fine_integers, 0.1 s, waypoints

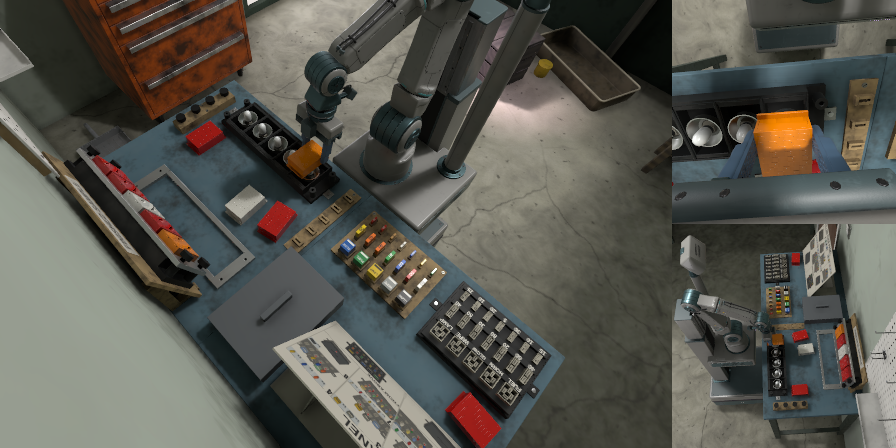R 287 -77 97, 14 0 -99, -1 100 0, 57. Base. Camera 713 377 873, -36 -30 -88, -71 70 5
28727,-7738,9663,-139,30055,-18,5681,0,0,0

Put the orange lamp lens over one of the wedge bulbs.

28594,-7455,7457,-107,30080,59,4361,-2,-3,-3
